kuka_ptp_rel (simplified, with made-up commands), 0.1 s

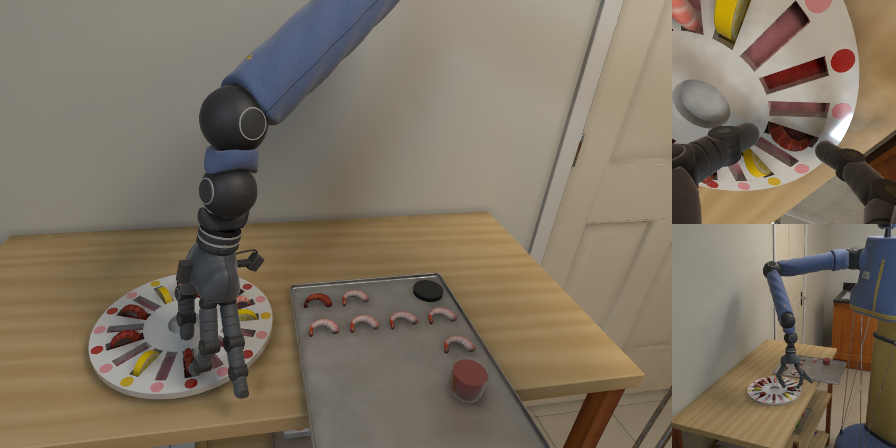R joints 86 23 -120 97 -43 -13 7, 760 2 45, 17 23 -96, -89 46 -5, 96, tips 0 -35 175, 15 124 157, -15 43 178. Torso joints 947. Base. Camera 343 381 567, 37 -79 -49, -89 -45 3

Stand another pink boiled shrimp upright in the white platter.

PTP_REL {A1 1.24, A2 -0.37, A3 0.05, A4 1.40, A5 -3.24, A6 0.39, A7 5.53}
GRIP(96.4)
